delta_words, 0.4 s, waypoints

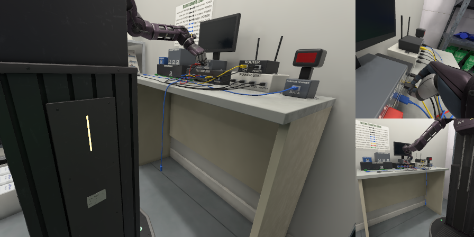R 142 -18 956, 42 86 28, 55 0 -84, 2, tips 12 29 104, 13 48 105, 5 38 53, -8 36 47, -18 35 43. Base. Camera 939, 2 31 95, 100 -6 0

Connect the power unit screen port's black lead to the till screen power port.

R right 8 up 1 away 7 cw 4 close 2t505523490i505477489m500500500r500499501l500500500 B500500500
